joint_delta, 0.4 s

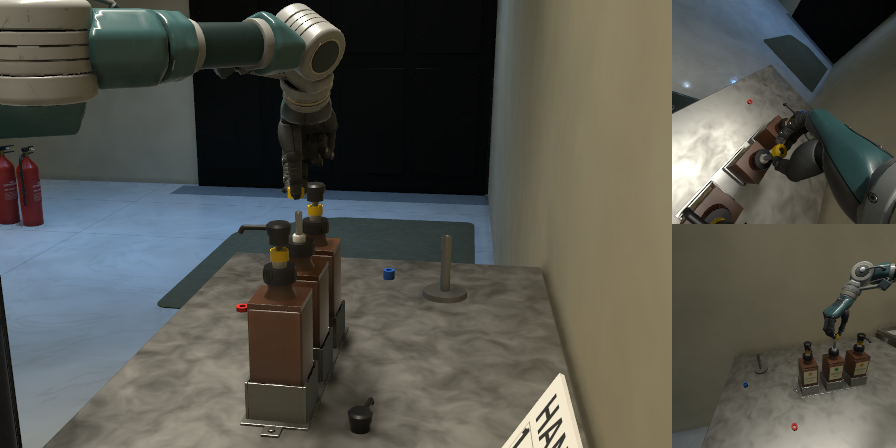R joints 95 96 -95 121 -64 66 129, 361 -289 279, -2 -2 -100, 32 95 -3, 15, tips 15 32 124, 24 62 125, 6 62 125, -10 43 56, -22 42 51. Torso joints 732. Base. Camera 47 -1263 506, 34 90 -27, 93 -36 0

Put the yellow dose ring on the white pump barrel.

R480499482485508474467486t501509497i498495498m500496498r500499500l501500500 B500500500
